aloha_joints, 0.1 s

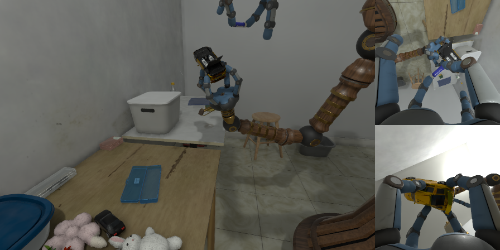R joints 50 18 -66 102 -7 51 -29, 658 -82 375, 23 43 87, -93 36 7, 75, tips 0 -52 175, 51 -9 177, -10 43 174, -44 6 176. L joints 31 105 -55 111 103 -96 -52, 575 -21 528, 27 -32 -91, 75 66 -1, 44, tips 0 31 178, 115 0 177, 0 -33 178, -116 0 177. Torso joints 136. Camera 579 644 433, 24 -91 -35, -97 -24 -4
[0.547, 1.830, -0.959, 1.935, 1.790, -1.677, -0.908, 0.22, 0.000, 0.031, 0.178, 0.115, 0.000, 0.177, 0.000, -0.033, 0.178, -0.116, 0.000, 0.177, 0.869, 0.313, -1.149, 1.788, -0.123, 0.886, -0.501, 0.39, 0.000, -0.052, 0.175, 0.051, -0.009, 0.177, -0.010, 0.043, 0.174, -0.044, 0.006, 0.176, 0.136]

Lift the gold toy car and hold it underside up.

[0.480, 1.830, -1.001, 1.929, 1.739, -1.638, -0.892, 0.15, 0.000, 0.020, 0.173, 0.115, 0.000, 0.177, 0.000, -0.017, 0.171, -0.116, 0.000, 0.177, 0.769, 0.400, -1.115, 1.687, -0.024, 1.166, -0.489, 0.31, -0.001, -0.026, 0.166, 0.001, 0.020, 0.147, 0.022, 0.002, 0.150, -0.004, -0.022, 0.151, 0.138]
